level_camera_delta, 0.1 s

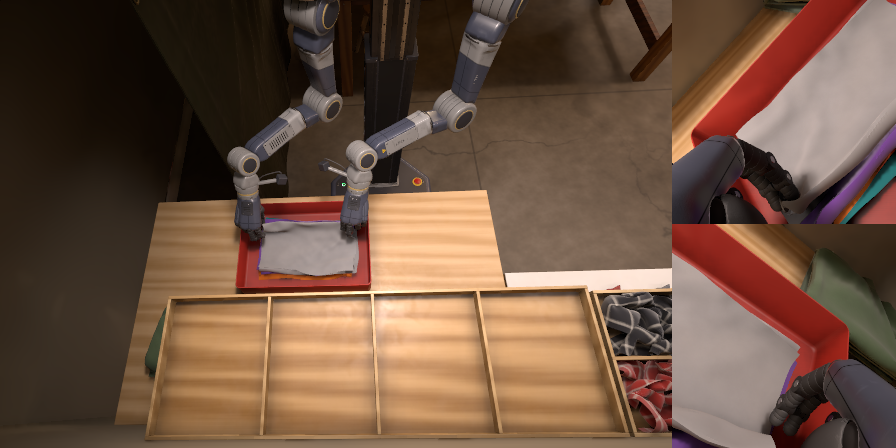R -295 1068 473, 0 100 7, -9 7 -99, 24, tips 15 27 124, 23 66 125, 6 66 125, -10 40 66, -21 39 60. L -21 1068 486, 2 100 7, 23 -7 97, 25, tips 15 -27 125, 24 -66 125, 7 -67 125, -10 -40 66, -21 -39 60. Base. Camera 1134, -5 91 41, 100 6 0

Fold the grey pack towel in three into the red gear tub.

R488487502500500500499t500500500i500500500m500499500r500500500l500500500 L511487502500500500499t500500500i500500500m500499500r500500500l500500500 B500500500
